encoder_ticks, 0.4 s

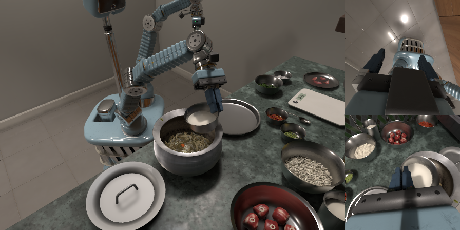R joints 35 17 46 48 -81 90 -138, 493 -580 178, 24 -73 -63, -90 -42 14, 9. L joints -30 12 -7 62 -19 113 17, 425 202 117, 0 0 -100, 0 -100 0, 94. Torso joints 250. Camera 429 -1143 606, -10 77 -63, 99 9 -5
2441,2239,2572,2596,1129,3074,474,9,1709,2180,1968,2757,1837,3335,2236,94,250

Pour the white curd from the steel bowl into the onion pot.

2439,2240,2572,2596,1127,3075,473,0,1709,2180,1968,2757,1837,3334,2236,94,250
